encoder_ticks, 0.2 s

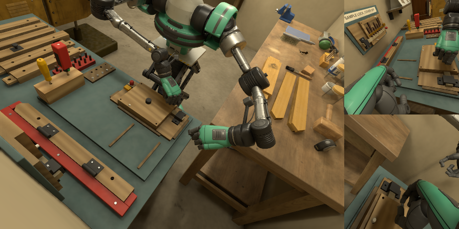R joints 96 8 -102 100 70 -42 17, 370 199 900, 11 1 -99, 12 99 3, 0, tips 18 34 106, 18 56 109, 6 43 70, -10 41 61, -21 40 56. L joints 64 59 -35 61 107 -99 -48, 504 403 989, -28 -23 -93, -57 82 -3, 12, tips 18 -28 107, 18 -66 108, 7 -44 74, -10 -40 66, -21 -39 59. Torso joints 250. Base. Camera 907 410 1515, -61 -20 -77, -54 82 21
3144,2135,890,3190,2848,1568,2241,0,18,34,106,18,56,109,6,43,70,-10,41,61,-21,40,56,2776,2719,1649,2741,3261,920,1497,12,18,-28,107,18,-66,108,7,-44,74,-10,-40,66,-21,-39,59,250,0,0,2048

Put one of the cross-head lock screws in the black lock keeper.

3114,2048,892,3132,2819,1561,2240,0,18,37,105,18,54,108,6,43,70,-10,41,61,-21,40,56,2775,2718,1649,2740,3261,921,1496,12,18,-28,107,18,-65,108,7,-44,74,-10,-40,66,-22,-39,58,251,0,0,2048
